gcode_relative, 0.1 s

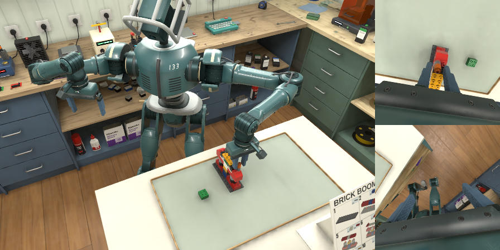R 345 -234 286, 0 0 -100, 0 -100 0, 110. L 394 365 143, 0 0 -100, 56 -83 0, 27. Base. Camera 1065 306 958, -71 -15 -68, -18 98 -2

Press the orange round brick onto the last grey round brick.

T2 G91 G1 X0.0 Y0.0 Z8.0
